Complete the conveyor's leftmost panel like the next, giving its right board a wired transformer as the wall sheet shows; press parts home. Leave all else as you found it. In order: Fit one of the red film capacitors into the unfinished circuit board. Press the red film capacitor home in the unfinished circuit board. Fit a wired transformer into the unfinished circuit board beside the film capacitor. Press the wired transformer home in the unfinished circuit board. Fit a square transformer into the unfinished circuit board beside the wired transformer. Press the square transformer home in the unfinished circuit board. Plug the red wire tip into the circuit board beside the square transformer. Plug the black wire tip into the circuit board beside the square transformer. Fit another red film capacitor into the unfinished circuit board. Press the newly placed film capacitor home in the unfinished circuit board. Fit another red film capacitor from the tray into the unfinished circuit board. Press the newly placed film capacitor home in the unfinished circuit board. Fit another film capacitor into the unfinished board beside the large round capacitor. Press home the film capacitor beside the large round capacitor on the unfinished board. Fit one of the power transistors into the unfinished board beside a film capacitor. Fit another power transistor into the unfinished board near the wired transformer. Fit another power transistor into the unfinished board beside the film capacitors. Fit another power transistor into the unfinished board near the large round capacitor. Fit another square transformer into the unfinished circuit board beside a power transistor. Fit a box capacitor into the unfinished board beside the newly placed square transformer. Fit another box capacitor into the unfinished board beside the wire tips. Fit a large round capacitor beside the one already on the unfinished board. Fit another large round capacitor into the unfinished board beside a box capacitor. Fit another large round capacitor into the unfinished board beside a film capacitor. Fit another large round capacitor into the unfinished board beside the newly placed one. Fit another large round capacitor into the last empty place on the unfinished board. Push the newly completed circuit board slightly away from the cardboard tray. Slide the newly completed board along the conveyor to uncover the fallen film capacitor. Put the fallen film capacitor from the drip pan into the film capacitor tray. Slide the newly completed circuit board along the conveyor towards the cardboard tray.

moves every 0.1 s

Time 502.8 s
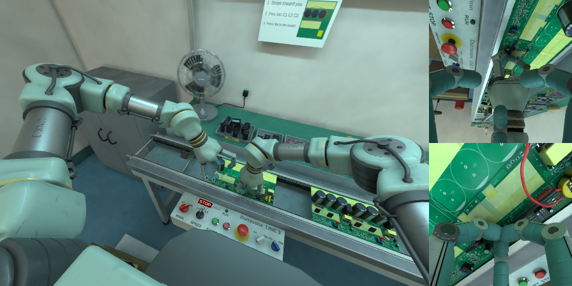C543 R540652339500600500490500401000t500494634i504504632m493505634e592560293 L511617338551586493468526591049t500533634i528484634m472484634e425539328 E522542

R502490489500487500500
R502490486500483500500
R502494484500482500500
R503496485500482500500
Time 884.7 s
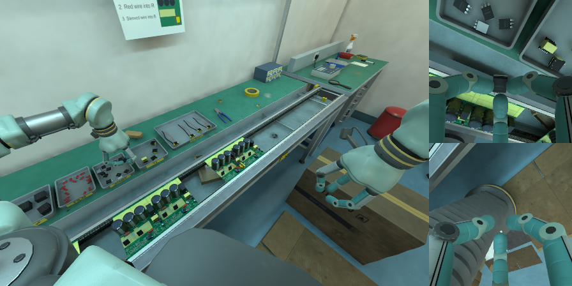C544 R572590301477597510586525456017t500483646i514508646m486508646e637534239 L418623349506600497492503600014t500516633i515491633m489494632e375557286 E522542

R496493500503499505500 L540486487500533493500
R496494501502499505500 L539486487501533492500
R496494501502499506500 L539486488501533492500
R496494501502499506500 L539487488502533491500
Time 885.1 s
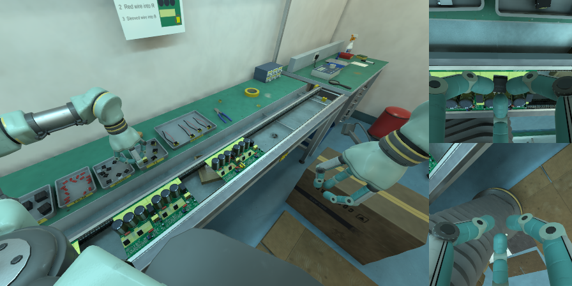C543 R570587302471595512585531458017t500483646i514508646m486508646e638535238 L430618346513599495530501596014t500516633i515491633m489494632e377557290 E522542

R496494501503499506500 L540486488503533491500
R496493501503499506500 L540486487503533491500
R496493501503499506500 L539486488504532491500t500495497i493506495m503500498e518501526
R496494502503499505500 L539486488505532491500
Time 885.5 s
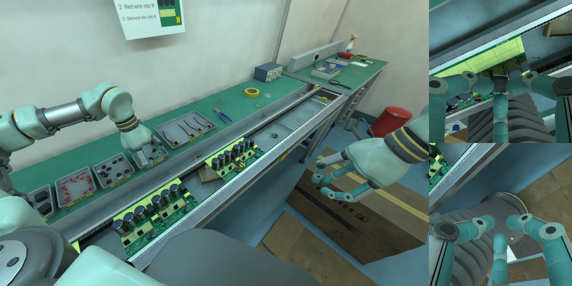C544 R567584303463592515583539461017t500483646i514508646m486508646e639537236 L447612342522597491570491571014t500516633i515491633m489494632e380557295 E522542

R495494502503499505500 L539486488506532490500
R495494501503499506500 L540486487506532490500
R496493501503499506500 L540486487506531490500
R496493501503499506500 L540486487507531490500
